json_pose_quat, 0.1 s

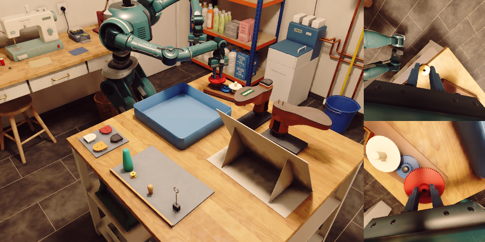R 573 -5 103, 0 0 -100, -79 -61 0, 27. L 397 178 153, 0 0 -100, 100 4 0, 25. Base. Camera 866 -1619 985, -24 76 -60, 95 30 0
{"right": {"position": [0.573, -0.005, 0.103], "rotation": [0.000, -0.897, 0.443, 0.000], "gripper": 0.027}, "left": {"position": [0.397, 0.178, 0.153], "rotation": [0.000, 0.692, 0.722, -0.001], "gripper": 0.025}, "base": [0.000, 0.000, 0.000]}

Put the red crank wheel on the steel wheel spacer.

{"right": {"position": [0.572, -0.005, 0.089], "gripper": 0.000}, "left": {"position": [0.397, 0.178, 0.154], "gripper": 0.000}}
